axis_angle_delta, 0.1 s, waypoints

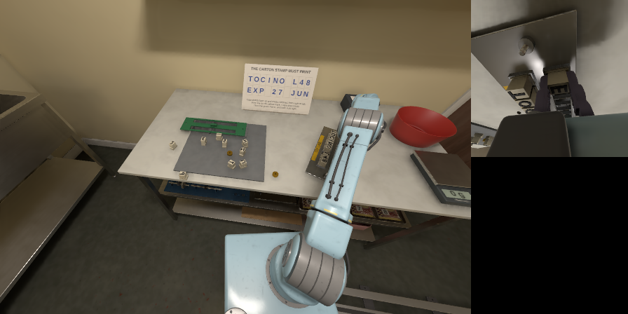R 631 -398 838, 1 0 -100, -54 -84 -1, 25. Base. Camera 16 182 1450, 63 -2 -78, -4 -100 0

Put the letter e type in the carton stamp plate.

position: 0.0 0.0 -0.2; rotation: 0.89 -0.45 -0.05 0.2; gripper: 3.7
base: 0.0 0.0 0.0
